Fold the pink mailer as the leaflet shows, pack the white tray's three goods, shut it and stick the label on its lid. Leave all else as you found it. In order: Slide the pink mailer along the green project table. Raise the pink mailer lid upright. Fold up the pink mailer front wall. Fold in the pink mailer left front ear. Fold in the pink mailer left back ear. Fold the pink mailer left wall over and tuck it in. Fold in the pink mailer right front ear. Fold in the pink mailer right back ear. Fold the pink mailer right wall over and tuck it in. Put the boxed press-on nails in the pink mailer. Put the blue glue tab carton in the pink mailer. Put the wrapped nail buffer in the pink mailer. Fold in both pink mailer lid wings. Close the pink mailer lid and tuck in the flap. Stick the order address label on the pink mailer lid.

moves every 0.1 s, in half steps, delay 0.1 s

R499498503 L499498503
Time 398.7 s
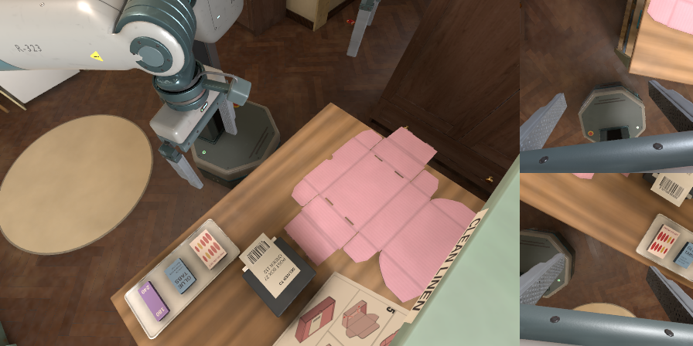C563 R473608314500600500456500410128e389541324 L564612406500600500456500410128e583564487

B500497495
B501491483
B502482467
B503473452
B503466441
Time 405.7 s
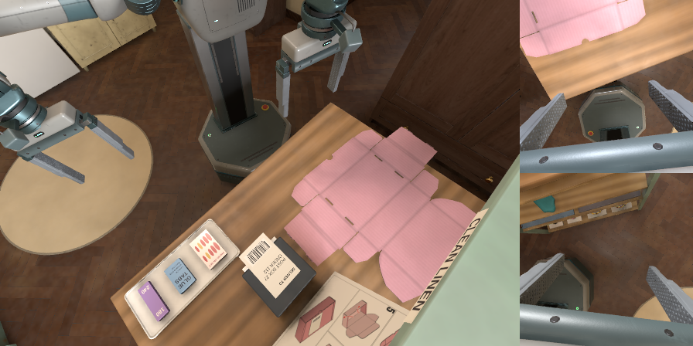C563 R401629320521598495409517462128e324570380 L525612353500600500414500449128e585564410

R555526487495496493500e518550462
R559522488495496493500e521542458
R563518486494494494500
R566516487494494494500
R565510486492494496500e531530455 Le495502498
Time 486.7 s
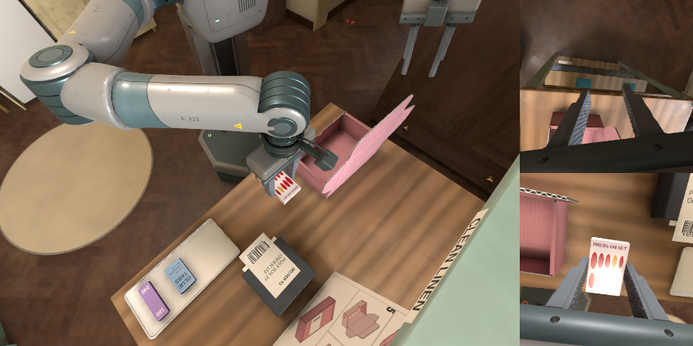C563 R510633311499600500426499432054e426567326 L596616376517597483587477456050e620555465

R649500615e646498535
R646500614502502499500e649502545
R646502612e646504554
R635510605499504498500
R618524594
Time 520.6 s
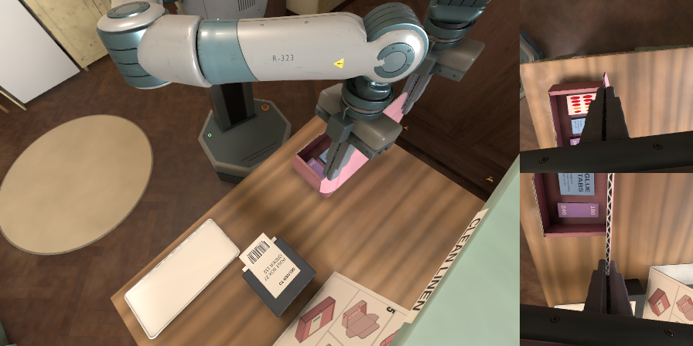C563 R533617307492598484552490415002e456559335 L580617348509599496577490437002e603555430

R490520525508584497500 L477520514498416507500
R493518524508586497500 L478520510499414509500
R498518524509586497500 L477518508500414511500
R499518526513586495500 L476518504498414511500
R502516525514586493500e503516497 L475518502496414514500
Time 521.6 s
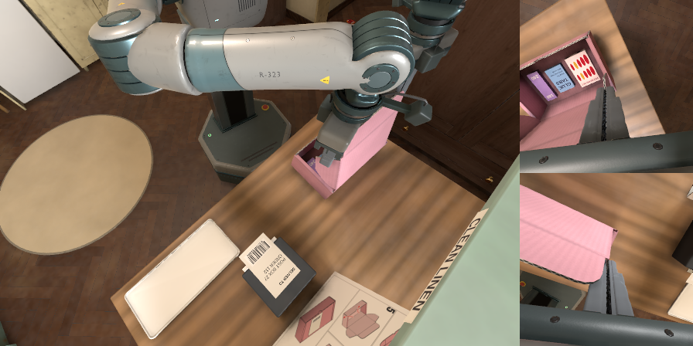C563 R533619316498600503442502419002e452560333 L572619350503600491588502547002e604552433

R491526529492556471500 L471528514471446495500
R481530530478536463500 L468532524462466484500
R471538532466516459500 L468540535456484471500
R465540534457504456500 L467542539452496462500
R463546534452498455500 L470548540451502458500
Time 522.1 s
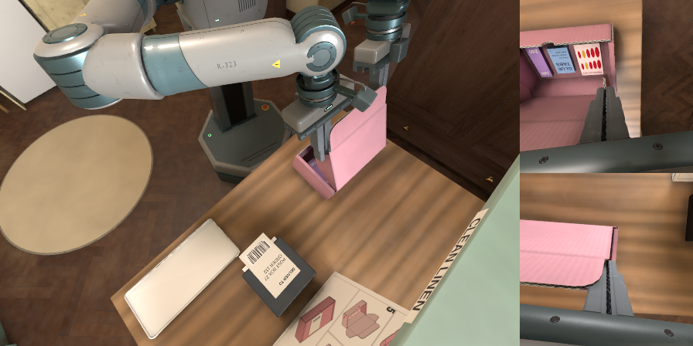C563 R531624322522597485422508439002e434561328 L566623353520593468572508569002e606549438

R465548532450498454500e405534489 L475552537450504456500e486520467
R470550530447496453500e422548489 L478552533448504455500e476538443
R473548526450496454500 L479550531448504455500
R476544523453496457500 L482546528451502458500
R483538517461498461500 L486540520456502467500
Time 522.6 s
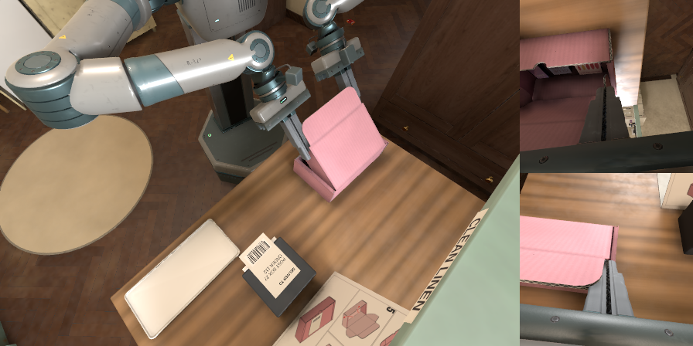C563 R526633327547577456425507434002e417569326 L561633358544568441576507564002e602553431

R489522510476498475500 L492526513471502478500
R495496504499498498500 L500498506498502501500e501498504
R501468496523498522500 L507472502524502519500e528438554
R507448489535498539500 L514452497542502530500
R508442487539498545500e532398512 L517446494551502535500
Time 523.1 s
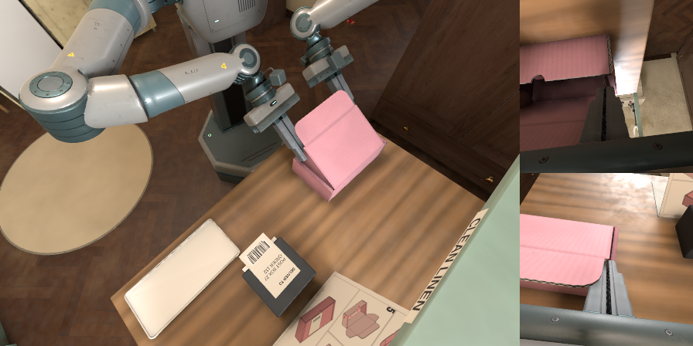C563 R524636328553568449427505432002e414577325 L560636360549559435578504563002e598559423

R509444484538496546500 L518448491550504533500
R509452484532494542532 L518454490544506527532
R507466489520496527500 L511468494528504518500
R503478497511498513500 L503480497514504510500
L497488499504502505500
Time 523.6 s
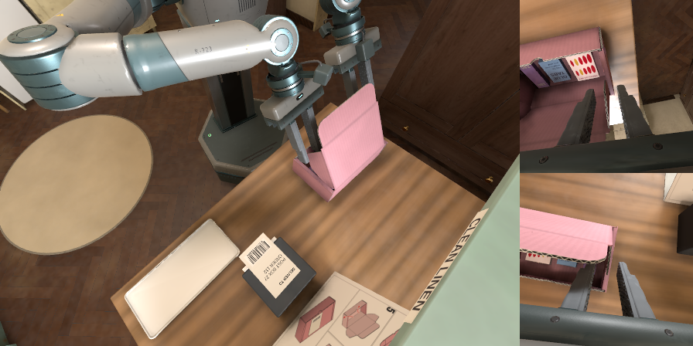C563 R526628325531589468429499430034e422560327 L564628358535583456579499561034e603545437

hold
hold
R501498502
hold
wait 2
R492466507 L491462510
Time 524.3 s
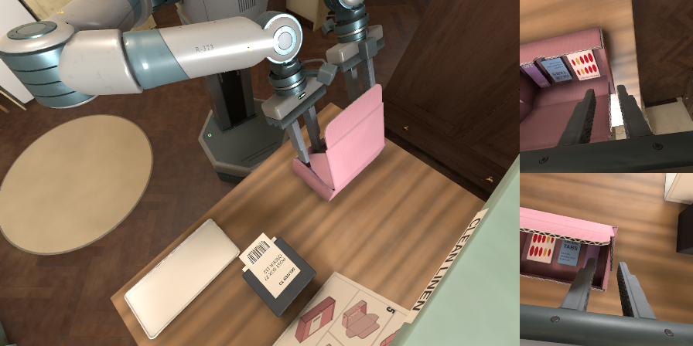C563 R526627325530590469429500430034e423559328 L564627357533584457580500561034e604544438

R483434512 L481426517501504497500e487452517
R467414514504498492500 L466390531511524490500e478426529
R447424512509496484492 L454378538522550479500e472416533
R432470492525492474500 L445386526534576469500e466424523
R427520473542488468480 L441404500540592463506e458438500
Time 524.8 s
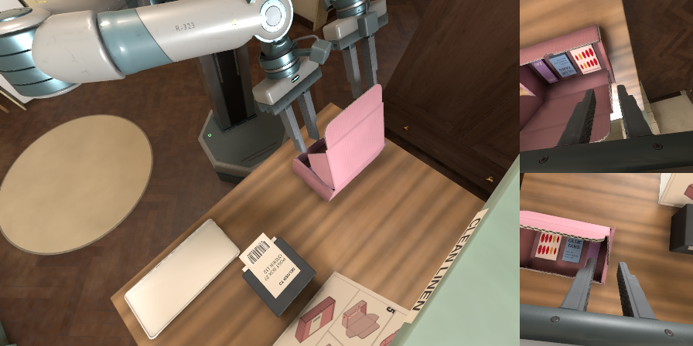C563 R522616327534589470429503429030e416554329 L560613361532584457586493551034e601534442

R447560464558488479500 L440432457545600459500e447460464
R477574466569488492491 L440456421546604456506e435480432
R522580471572490506500 L444470401546606456500e426496412
R555584476570490511500 L447478398545604459500e422506407
R574580488555494510500 L453480409539592465500
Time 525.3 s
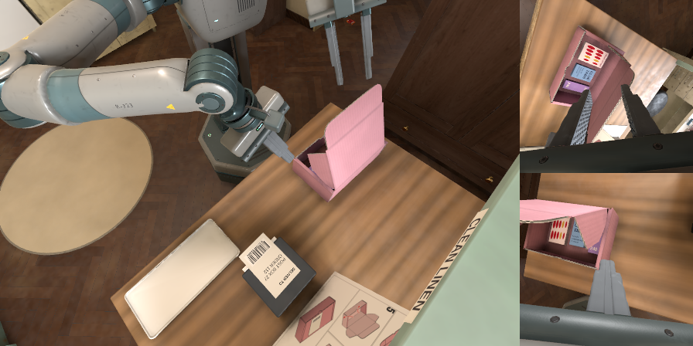C563 R513625320544589509436538433000e400571327 L547598352529588463590461480046e589525435

R575570501537496508500 L459484425530576470500
R554546508520500503500 L471488455519550481500
L484490478509528488500
hold
R503500503498500501500
